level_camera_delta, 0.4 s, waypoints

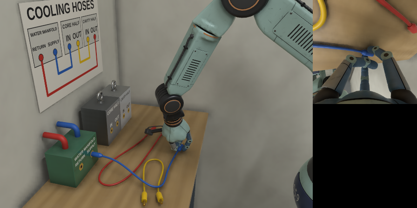R 85 550 821, 18 92 33, 44 -38 82, 21, tips 0 23 116, 14 8 150, -13 7 150. Base. Camera 565, 0 41 91, 100 0 0

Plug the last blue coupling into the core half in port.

R500499499499500500483t500500500i489493496m512494495 B500500500
